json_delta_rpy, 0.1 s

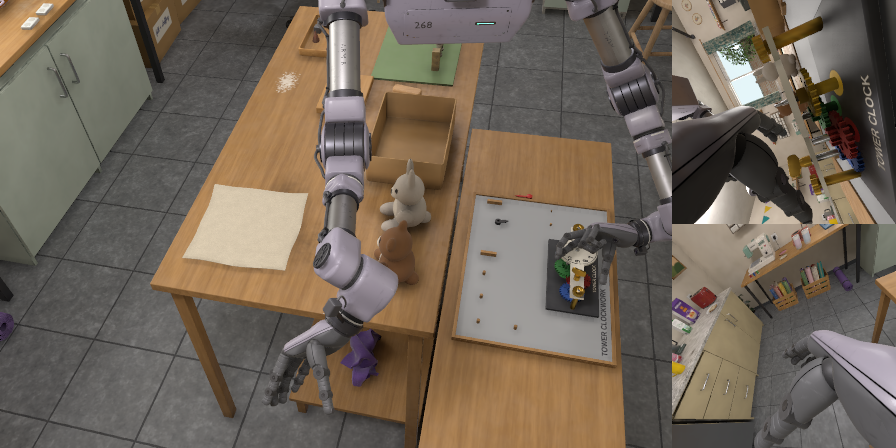R 774 -276 354, 87 -8 -49, -31 -86 -40, 96, tips 15 -12 123, 26 105 124, 5 106 125, -16 106 122, -40 102 103. L 300 306 111, 77 -59 -24, 56 81 -17, 96, tips 15 9 124, 26 -101 126, 5 -104 125, -11 -40 66, -27 -38 60. Base. Camera 1245 -127 1305, -67 -9 -74, -6 100 -6

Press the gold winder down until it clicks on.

{"left": {"position": {"x": -0.2, "y": 0.0, "z": 6.4}, "rotation": {"roll": 3.0, "pitch": -4.8, "yaw": -2.7}, "grip": 0.92, "thumb": {"thumb_x": 0.1, "thumb_y": -2.5, "thumb_z": 0.8}, "index": {"index_x": -0.3, "index_y": 1.6, "index_z": -0.2}, "middle": {"middle_x": 0.0, "middle_y": 2.3, "middle_z": 0.0}}}
